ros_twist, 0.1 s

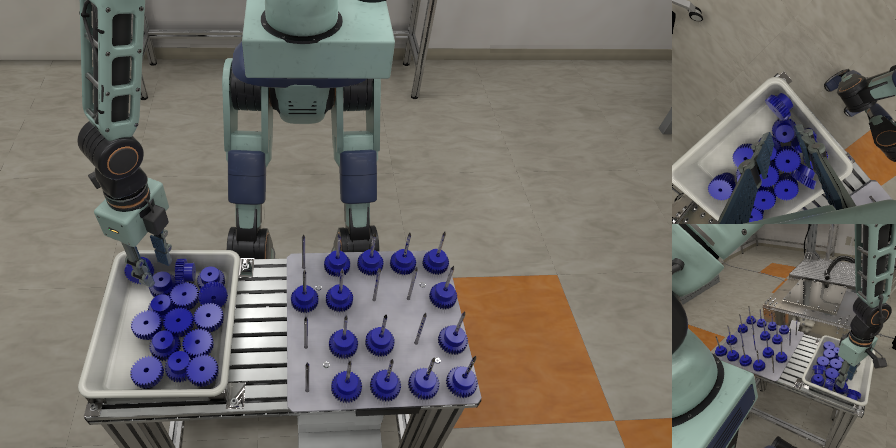R 379 -267 74, -1 0 -100, -90 44 1, 40. Base. Camera 958 -6 871, -64 6 -76, 5 100 4

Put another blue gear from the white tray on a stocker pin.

twist: {linear: {x: 0.000, y: 0.000, z: 0.000}, angular: {x: 0.00, y: 0.00, z: 0.00}}
gripper: {position: 0.040}
cmd_vel: {linear: {x: 0.000, y: 0.000}, angular: {z: 0.00}}
